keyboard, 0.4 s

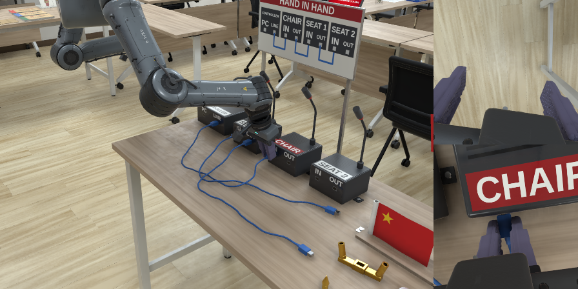R 167 686 1242, 26 94 21, 61 0 -79, 16. L -290 635 1813, 16 98 6, 36 0 -93, 94. Camera 740, 0 46 89, 100 0 0

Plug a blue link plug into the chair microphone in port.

R> w1 x16
